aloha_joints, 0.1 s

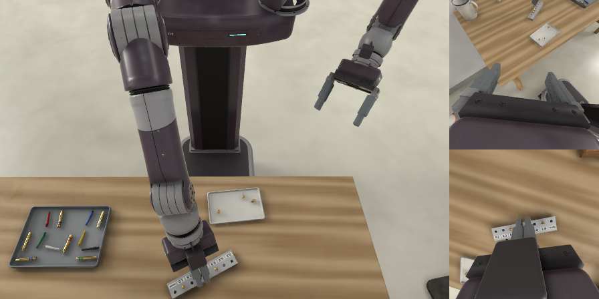R joints -15 91 -13 59 17 18 -25, 660 -12 47, 39 19 -90, 43 -90 0, 6. L joints 65 30 40 115 85 49 -19, 308 319 176, 62 -44 -65, -68 -72 -17, 94. Torso joints 810. Camera 819 28 720, -59 2 -81, 1 100 1
[1.131, 0.516, 0.697, 2.015, 1.476, 0.857, -0.338, 1.00, -0.254, 1.596, -0.225, 1.033, 0.288, 0.308, -0.445, 0.06, 0.810]

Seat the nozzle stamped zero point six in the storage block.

[1.130, 0.516, 0.697, 2.015, 1.476, 0.857, -0.338, 1.00, -0.254, 1.606, -0.223, 1.017, 0.285, 0.310, -0.441, 0.00, 0.810]
